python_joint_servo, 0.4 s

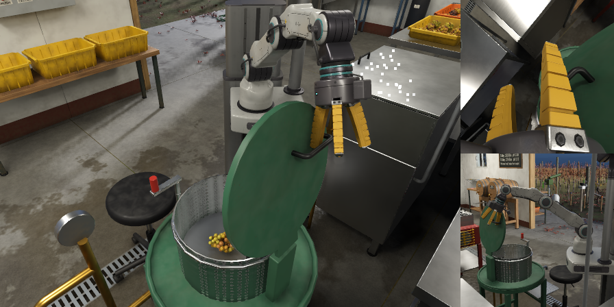R joints -11 48 33 71 -1, 692 122 1201, 47 9 -88, 20 -98 1, 86. Torso joints 539. Camera 1229 -107 1598, -80 0 -60, 1 100 -1
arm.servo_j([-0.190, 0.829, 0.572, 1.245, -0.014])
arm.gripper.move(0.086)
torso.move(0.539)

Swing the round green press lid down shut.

arm.servo_j([-0.139, 0.623, 1.010, 1.059, -0.074])
arm.gripper.move(0.039)
